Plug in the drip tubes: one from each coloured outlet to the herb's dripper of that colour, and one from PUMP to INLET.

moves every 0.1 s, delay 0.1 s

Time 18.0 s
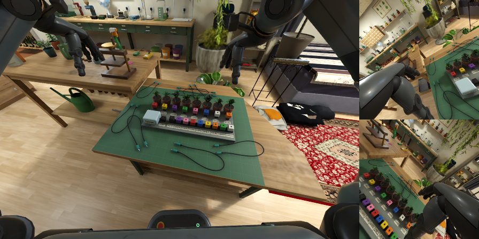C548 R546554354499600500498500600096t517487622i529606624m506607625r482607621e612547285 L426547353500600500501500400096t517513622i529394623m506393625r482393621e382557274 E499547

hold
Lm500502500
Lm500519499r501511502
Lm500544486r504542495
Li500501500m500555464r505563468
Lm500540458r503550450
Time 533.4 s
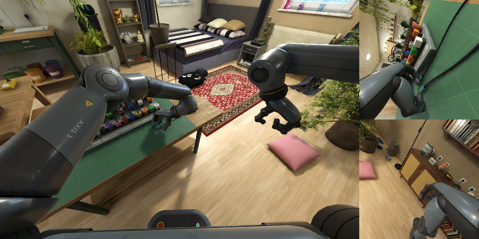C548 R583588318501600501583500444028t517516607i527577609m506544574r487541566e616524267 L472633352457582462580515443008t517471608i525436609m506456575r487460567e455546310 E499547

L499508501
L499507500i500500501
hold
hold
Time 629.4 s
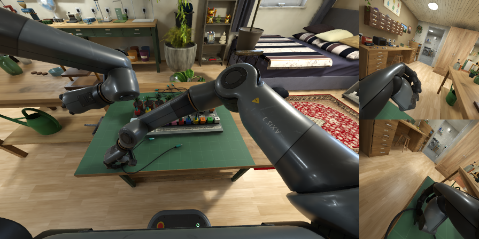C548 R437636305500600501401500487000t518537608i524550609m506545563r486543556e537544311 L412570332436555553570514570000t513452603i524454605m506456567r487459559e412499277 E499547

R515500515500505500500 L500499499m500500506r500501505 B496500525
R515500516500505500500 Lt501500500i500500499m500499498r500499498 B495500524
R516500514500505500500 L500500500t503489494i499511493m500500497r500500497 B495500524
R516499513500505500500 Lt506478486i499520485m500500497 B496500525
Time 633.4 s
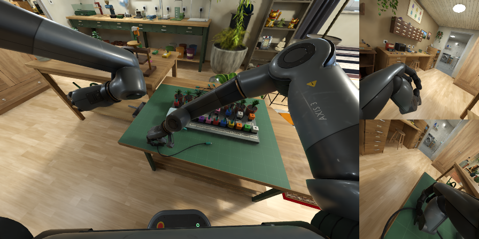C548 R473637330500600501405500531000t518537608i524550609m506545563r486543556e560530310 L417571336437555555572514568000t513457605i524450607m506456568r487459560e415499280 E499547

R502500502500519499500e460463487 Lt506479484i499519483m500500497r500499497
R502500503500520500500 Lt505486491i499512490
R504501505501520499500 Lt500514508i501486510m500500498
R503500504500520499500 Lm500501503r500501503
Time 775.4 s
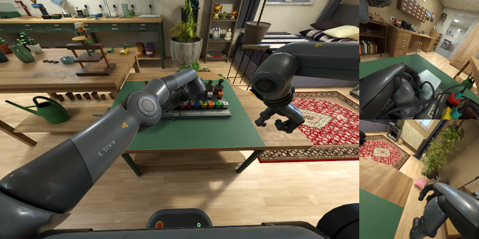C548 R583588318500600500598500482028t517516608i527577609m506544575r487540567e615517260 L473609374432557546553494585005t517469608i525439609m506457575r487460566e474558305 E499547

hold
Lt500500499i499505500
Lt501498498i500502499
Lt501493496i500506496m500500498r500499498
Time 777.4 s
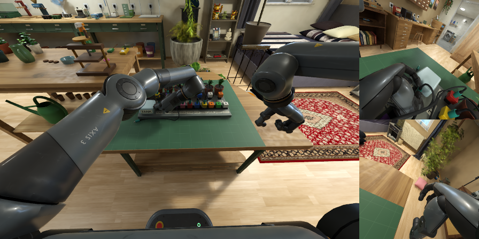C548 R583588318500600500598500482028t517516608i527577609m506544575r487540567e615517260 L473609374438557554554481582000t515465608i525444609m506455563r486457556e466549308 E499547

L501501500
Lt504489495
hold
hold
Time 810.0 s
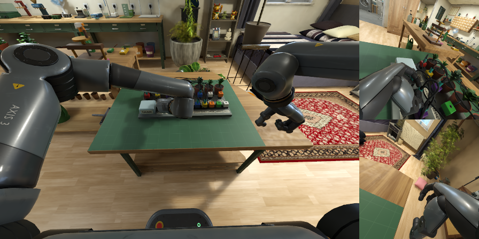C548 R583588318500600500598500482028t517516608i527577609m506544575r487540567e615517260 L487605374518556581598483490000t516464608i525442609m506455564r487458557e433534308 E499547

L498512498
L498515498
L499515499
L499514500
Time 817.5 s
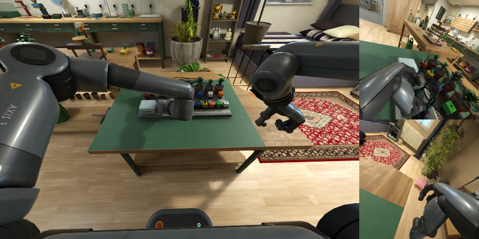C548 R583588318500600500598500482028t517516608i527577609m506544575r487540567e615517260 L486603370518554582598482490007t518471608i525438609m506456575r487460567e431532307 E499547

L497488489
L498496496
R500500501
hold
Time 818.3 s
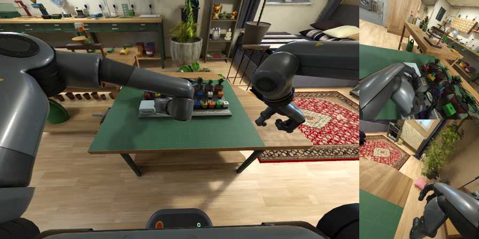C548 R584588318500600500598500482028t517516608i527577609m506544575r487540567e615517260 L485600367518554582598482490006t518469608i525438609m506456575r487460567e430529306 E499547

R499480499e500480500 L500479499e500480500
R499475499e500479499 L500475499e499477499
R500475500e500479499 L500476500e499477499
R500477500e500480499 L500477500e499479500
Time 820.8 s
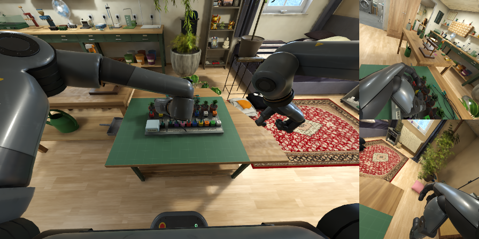C548 R583588318500600500598500482028t517516608i527577609m506544575r487540567e615517260 L486600367518554582598482490006t518469608i525438609m506456575r487460567e430529306 E499547

B500500476
R502500499 B500500467
L502499499 B500500460
B500500453
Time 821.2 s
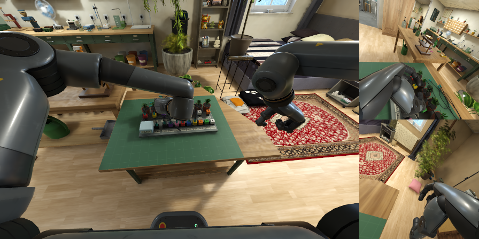C548 R584588318500600500598500482028t517516608i527577609m506544575r487540567e615517259 L486600367518554582598482490006t518469608i525438609m506456575r487460567e430529306 E499547

B500500446
B500500440
L501500500 B500500434
R501500499 B500500429
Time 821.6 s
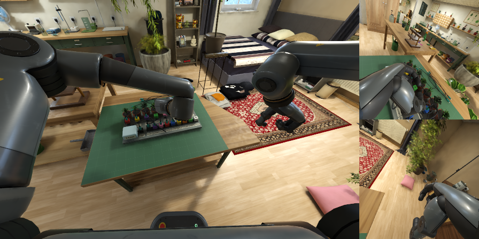C548 R584588318500600500598500482028t517516608i527577609m506544575r487540567e615517262 L486600367518554582598482490006t518469608i525438609m506456575r487460567e428529304 E499547

B500500424
B500500421
R500499499 L500499499 B500500418
B500500417
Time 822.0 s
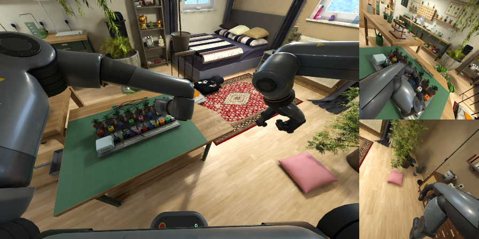C548 R584588317500600500598500482028t517516608i527577609m506544575r487540567e616517259 L486600367518554582598482490006t518469608i525438609m506456575r487460567e431529306 E499547

B500500417
B500500418
B500500420
B500500421
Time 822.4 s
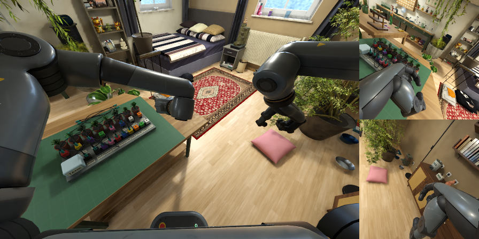C548 R584588317500600500598500482028t517516608i527577609m506544575r487540567e616517259 L486600367518554582598482490006t518469608i525438609m506456575r487460567e431529306 E499547

B500500426
B500500430
B500500435
L499500500 B500500441
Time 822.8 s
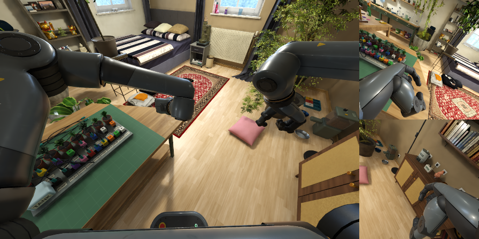C548 R584588317500600500598500482028t517516608i527577609m506544575r487540567e616517259 L486600367518554582598482490006t518469608i525438609m506456575r487460567e431529306 E499547

R499500500 B500500448
B500500455
B500500463
L498500500 B500500472
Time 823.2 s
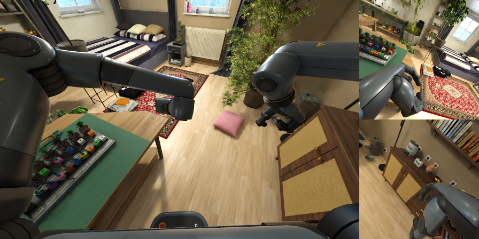C548 R584588317500600500598500482028t517516608i527577609m506544575r487540567e615517259 L486600367518554582598482490006t518469608i525438609m506456575r487460567e430529306 E499547

R499499500 B500500481
R498499501 B500500489
L498500500 B502500496
B508500500
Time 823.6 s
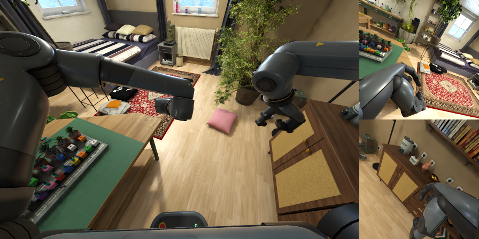C548 R583588318500600500598500482028t517516608i527577609m506544575r487540567e615517260 L486600367518554582598482490006t518469608i525439609m506456575r487460567e430529306 E499547

B519500501
B530500500
B541500500
B549500500
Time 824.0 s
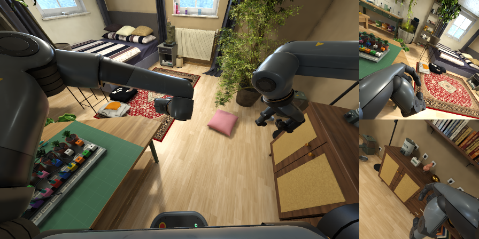C548 R583588318500600500598500482028t517516608i527577609m506544575r487540567e615517260 L485599367518554582598482490006t518469608i525439609m506456575r487460567e430529307 E499547

L500501502 B556500500
B562500500
B565500499
B566500499
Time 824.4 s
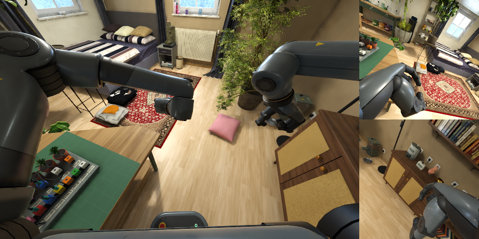C548 R583588318500600500598500482028t517516608i527577609m506544575r487540567e615517260 L486600367518554582598482490006t518469608i525439609m506456575r487460567e430529306 E499547

B565500499
B562500500
B557500500
B550500499
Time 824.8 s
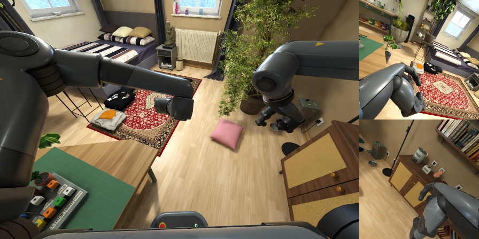C548 R583588318500600500598500482028t517516608i527577609m506544575r487540567e615517259 L486600367518555582598482490006t518469608i525439609m506456575r487460567e430529305 E499547

B542500499
B532500500
B521500500
B510500500
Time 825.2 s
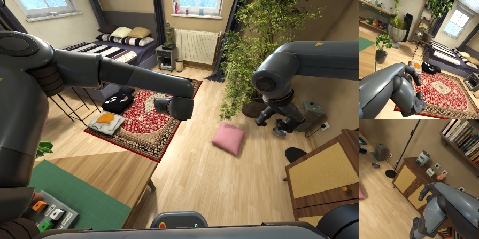C548 R583588317500600499598500482028t517516608i527577609m506544575r487540567e615517259 L485600367518555582598482490006t518469608i525439609m506456575r487460567e430529305 E499547

B503500506
B500500522
B499500541
R497500502 L497501501 B500500556
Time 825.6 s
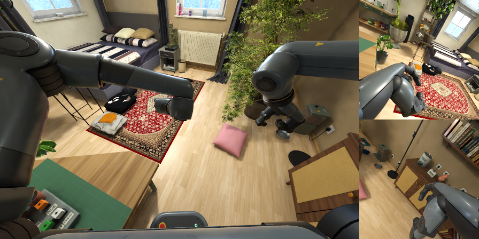C548 R583588318499600500598501482028t517516608i527577609m506544575r487540567e615517258 L485599367518554582598483490006t518469608i525439609m506456575r487460567e431529308 E499547

B500500562
B500500560
B500500551
B500500535
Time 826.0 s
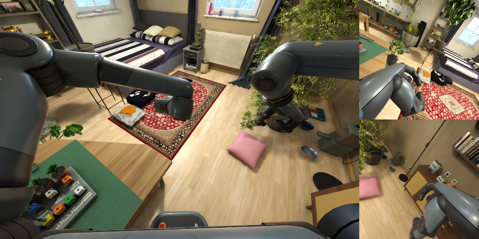C548 R583588318500600500598500482028t517516608i527577609m506544575r487540567e616517260 L485600367518554582598482490006t518469608i525439609m506456575r487460567e430529306 E499547

B500500516
R503501499 L503500500
hold
R501500500
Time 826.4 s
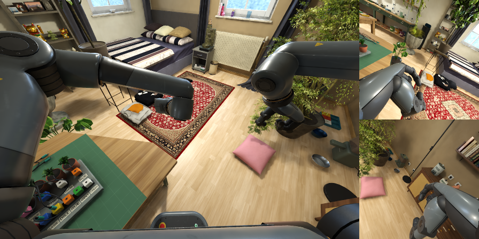C548 R584588318500600500598500482028t517516608i527577609m506544575r487540567e615517260 L486600367518554582598482490006t518469608i525439609m506456575r487460567e430529306 E499547

hold
hold
hold
hold
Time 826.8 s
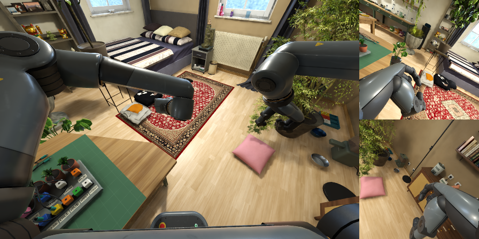C548 R583588318500600500598500482028t517516608i527577609m506544575r487540567e615517260 L486600367518554582598482490006t518469608i525439609m506456575r487460567e430529306 E499547

hold
L487501497496498500500t499501500i500498500
L473503494492496501500
L461505491488495501500
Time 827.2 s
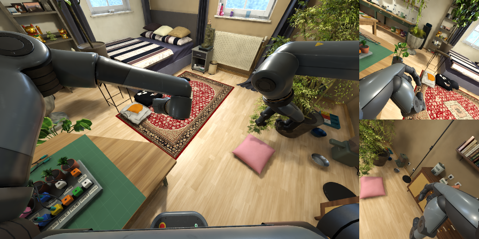C548 R583588318500600500598500482028t517516608i527577609m506544575r487540567e615517260 L480601366515559579598482494007t517470608i525437609m506456575r487460567e426529304 E499547

L453506489486494500500
L450507488485493499500
L450507487485493499500
L452506486486493498500
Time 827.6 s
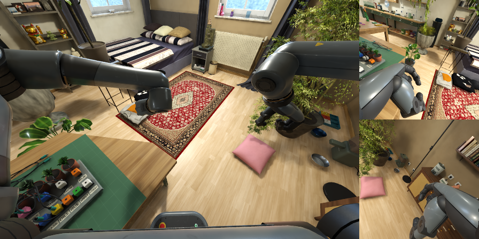C548 R583588318500600500598500482028t517516608i527577609m506544575r487540567e615517260 L459604360509575566598482507008t517470608i525437609m506456575r487460567e410528297 E499547

L451507485486493498500
L451507485486493497500
L451507484487493497500
L451508483488493496500e474500472
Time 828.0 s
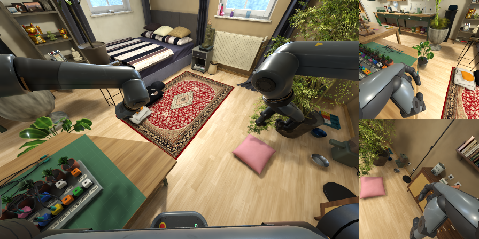C548 R583588318500600500598500482028t517516608i527577609m506544575r487540567e615517260 L438607353507586550596480521008t517470608i525437609m506456575r487460567e396528286 E499547

L452508483489494496500
L451507482490494496500
L451508480490493496500
L451509480491493496500
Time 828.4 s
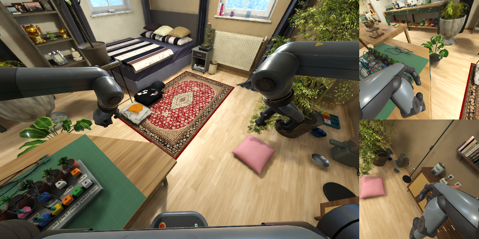C548 R583588318500600500598500482028t517516608i527577609m506544575r487540567e615517260 L417611345508593536592479534008t517470608i525437609m506456575r487460567e386530273 E499547

L451509479492494496500
L452509478493495497500
L454509478494495497500
L454509478494495497500
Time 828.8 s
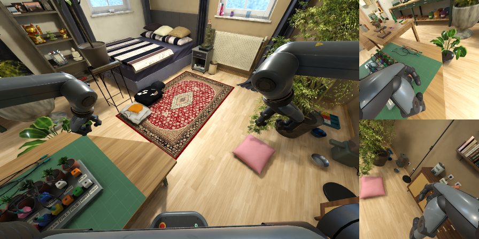C548 R583588318500600500598500482028t517516608i527577609m506544575r487540567e615517260 L396615335511596527587478544008t517470608i525437609m506456575r487460567e379532259 E499547

L454509477494495498500
L454510476495496499500
L455510476496497500500
L455509475496497500500
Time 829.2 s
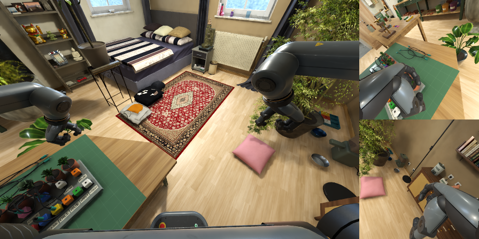C548 R583588318500600500598500482028t517516608i527577609m506544575r487540567e615517260 L376620325512597520584479550008t517470608i525437609m506456575r487460567e376533248 E499547

L455510474496498500500
L455510474496498501500
L456511474496499502500
L457514474496500502500
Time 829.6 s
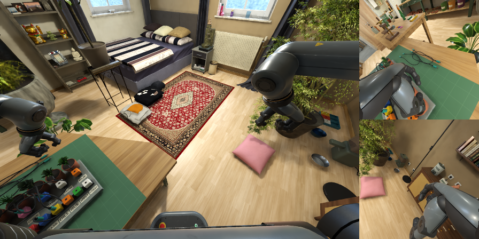C548 R583588318500600500598500482028t517516608i527577609m506544575r487540567e615517260 L356624314511598514583483554008t517470608i525437609m506456575r487460567e376534241 E499547

L458516474496501502500
L459518474496502503500
L459519474497502504500
L460519475497503504500
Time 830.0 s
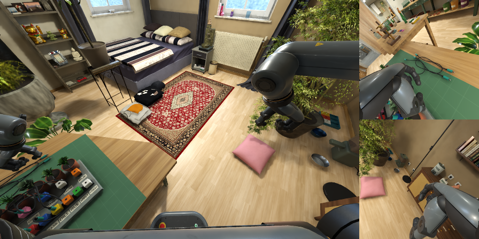C548 R583588318500600500598500482028t517516608i527577609m506544575r487540567e615517260 L340631304509599509584488553008t517470608i525437609m506456575r487460567e375535239 E499547

L460520474496504504500
L461519474496504504500
L462519474496504504500
L467516478497505504500
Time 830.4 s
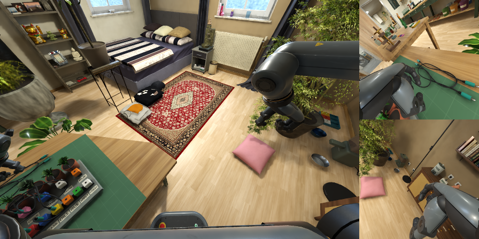C548 R583588318500600500598500482028t517516608i527577609m506544575r487540567e615517260 L320641291503600502588496548008t517470608i525437609m506456575r487460567e375537240 E499547

L475512483498504504500
L487507491499502502500
hold
hold
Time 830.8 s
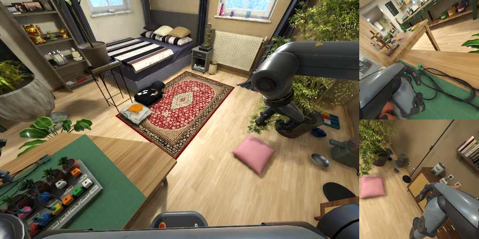C548 R583588318500600500598500482028t517516608i527577609m506544575r487540567e615517260 L313645286500600500590500545008t517470608i525437609m506456575r487460567e374538242 E499547

hold
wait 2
L500499501
hold
hold
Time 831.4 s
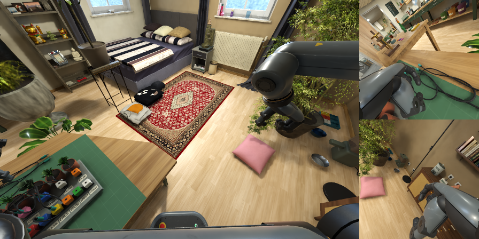C548 R583588318500600500598500482028t517516608i527577609m506544575r487540567e615517260 L313644286500600500589500545008t517470608i525437609m506456575r487460567e374538242 E499547

hold
E508501
E531505
E564510
E596515
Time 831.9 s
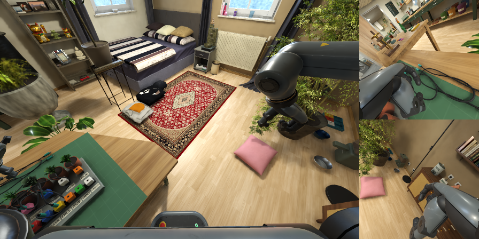C548 R589588312500600500597500475028t517516608i527577609m506544575r487540567e617517252 L318644299500600500592500538008t517470608i525437609m506456575r487460567e376538251 E502548

E617518
E622519
E610517
E581513
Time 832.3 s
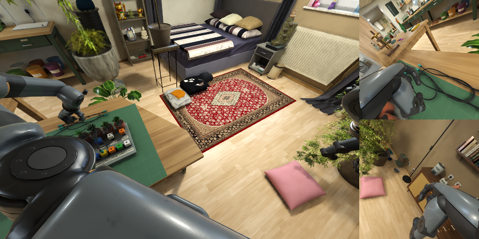C553 R617586261500600500574500432028t517516608i527577609m506544575r487540567e614515195 L371643377500600500600500491008t517470608i525437609m506456575r487460567e400537307 E530552

E547508
hold
hold
hold
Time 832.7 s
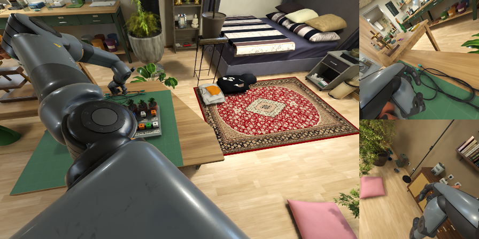C555 R621585236500600500557500418028t517516608i527577609m506544575r487540567e604515172 L406642402500600500595500469008t517470608i525437609m506456575r487460567e419536327 E543554

hold
hold
hold
L500516495
L500532491
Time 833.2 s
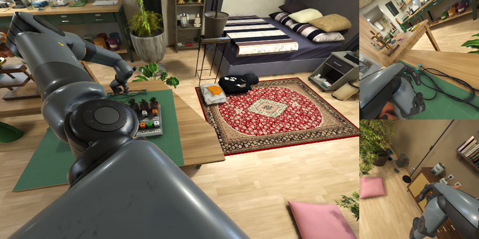C555 R621585235500600500557500418028t517516608i527577609m506544575r487540567e603515172 L407645402500600500595500469008t517470608i525437609m506456575r487460567e420537329 E543554

L500535494
L501530498
L500522499
L500515499
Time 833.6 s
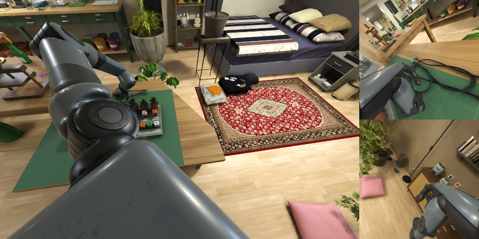C555 R621585235500600500557500418028t517516608i527577609m506544575r487540567e603515171 L407658400500600500595500469008t517470608i525437609m506456575r487460567e424543334 E543554

L500509500
L500506500
hold
hold
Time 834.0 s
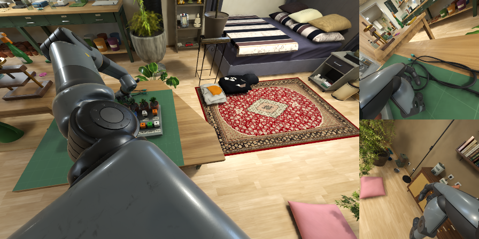C555 R621586235500600500557500418028t517516608i527577609m506544575r487540567e603515171 L407661400500600500595500469007t517470608i525437609m506456575r487460567e426545335 E543554

L500502500t501501500
L500504500
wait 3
Lt500496501i499504501
hold
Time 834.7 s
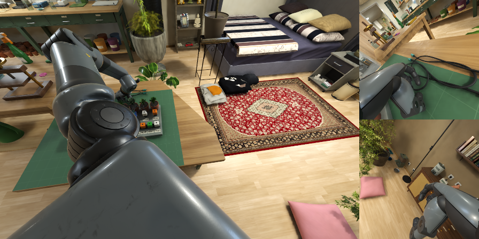C555 R621586235500600500557500418028t517516608i527577609m506544575r487540567e603515172 L407661400500600500595500469007t517470607i525437609m506456575r487460567e426545335 E543554

Li500505500
Lt500498500i500505500
Lt500498500i500505500
Li500505500
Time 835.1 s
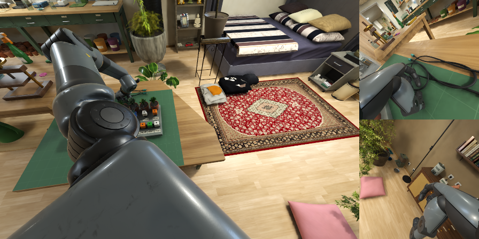C555 R621586235500600500557500418028t517516608i527577609m506544575r487540567e603515172 L407661400500600500595500469000t517466607i525443609m506456575r487460567e426545335 E543554

Lt500497501i500504501
Lt500497501i500504501
Lt500497501i500504500
Lt500496500i500504499
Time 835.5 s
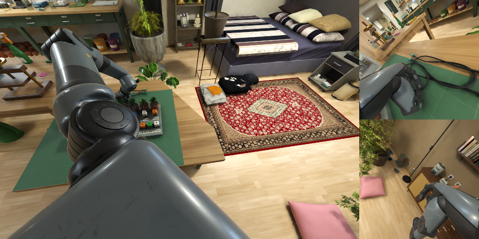C555 R621586235500600500557500418028t517516608i527577609m506544575r487540567e603515172 L407661400500600500595500469000t517463607i524449609m506456575r487460567e426545336 E543554

Li500504499
Lt500496500
Lt501497498i500504497m500500499r500500499
Lt501492496i499508495m500500497r500500497
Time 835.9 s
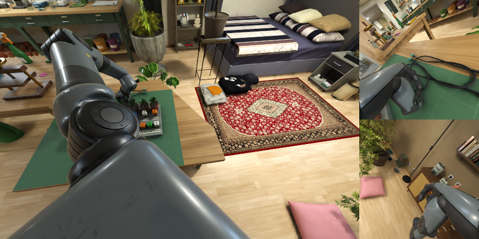C555 R621586235500600500557500418028t517516608i527577609m506544575r487540567e603515172 L407661400500600501595500469000t518463608i524450609m506456575r487460567e426545336 E543554

Lt502488494i499512492
Lm500500497r500500497
Lm500500497r500500497
Lm500500497r500500497
